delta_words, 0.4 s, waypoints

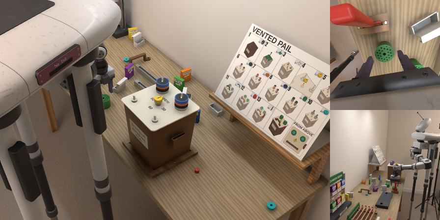R -261 1048 1327, 1 100 -1, 77 0 64, 69. Base. Camera 1117, 1 65 76, 100 -1 0

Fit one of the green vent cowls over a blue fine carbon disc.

R left 2 down 44 near 1 tipaway 0 B500500500
